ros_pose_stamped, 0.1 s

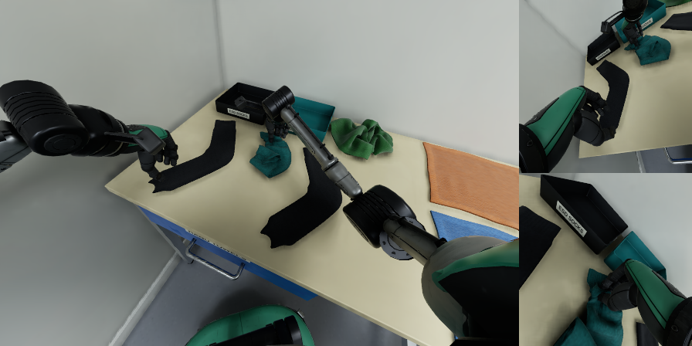R 658 -221 820, 0 -1 -100, 90 -43 1, 0, tips 15 37 125, 21 52 126, 3 50 127, -13 47 122, -28 49 109. L 478 96 926, 2 1 -100, -90 43 -2, 30, tips 15 -24 124, 21 -70 125, 4 -69 125, -12 -70 121, -28 -72 109. Base. Head -15 40. Camera 156 -22 1248, 62 -20 -76, -26 -97 4
right_pose: {position: {x: 0.6579, y: -0.2209, z: 0.8199}, orientation: {x: 0.847, y: 0.532, z: -0.001, w: 0.006}}
right_gripper: {position: 0.0000}
right_thumb: {thumb_x: 0.0151, thumb_y: 0.0370, thumb_z: 0.1249}
right_index: {index_x: 0.0211, index_y: 0.0525, index_z: 0.1262}
right_middle: {middle_x: 0.0025, middle_y: 0.0497, middle_z: 0.1267}
right_ring: {ring_x: -0.0125, ring_y: 0.0471, ring_z: 0.1221}
right_little: {little_x: -0.0280, little_y: 0.0487, little_z: 0.1092}
left_pose: {position: {x: 0.4783, y: 0.0959, z: 0.9259}, orientation: {x: -0.534, y: 0.846, z: -0.003, w: 0.010}}
left_gripper: {position: 0.0304}
left_thumb: {thumb_x: 0.0152, thumb_y: -0.0240, thumb_z: 0.1241}
left_index: {index_x: 0.0207, index_y: -0.0695, index_z: 0.1254}
left_middle: {middle_x: 0.0041, middle_y: -0.0694, middle_z: 0.1253}
left_ring: {ring_x: -0.0123, ring_y: -0.0698, ring_z: 0.1214}
left_little: {little_x: -0.0277, little_y: -0.0718, little_z: 0.1092}
base: {forward: 0.0000, left: 0.0000, turn_left: 0.000}
head: {pan: -0.263, tilt: 0.696}

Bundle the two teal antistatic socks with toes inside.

right_pose: {position: {x: 0.6542, y: -0.2193, z: 0.8323}, orientation: {x: 0.854, y: 0.520, z: -0.002, w: 0.004}}
right_thumb: {thumb_x: 0.0207, thumb_y: 0.0799, thumb_z: 0.1005}
right_index: {index_x: 0.0187, index_y: 0.0266, index_z: 0.1130}
right_middle: {middle_x: 0.0055, middle_y: 0.0352, middle_z: 0.1187}
right_ring: {ring_x: -0.0125, ring_y: 0.0478, ring_z: 0.1220}
right_little: {little_x: -0.0277, little_y: 0.0494, little_z: 0.1092}
left_pose: {position: {x: 0.4785, y: 0.0958, z: 0.9259}, orientation: {x: -0.534, y: 0.846, z: -0.003, w: 0.010}}
left_gripper: {position: 0.0299}
left_thumb: {thumb_x: 0.0146, thumb_y: -0.0244, thumb_z: 0.1240}
left_middle: {middle_x: 0.0045, middle_y: -0.0698, middle_z: 0.1255}
left_ring: {ring_x: -0.0122, ring_y: -0.0694, ring_z: 0.1213}
left_little: {little_x: -0.0276, little_y: -0.0715, little_z: 0.1094}
base: {forward: 0.0001, left: 0.0000, turn_left: 0.000}
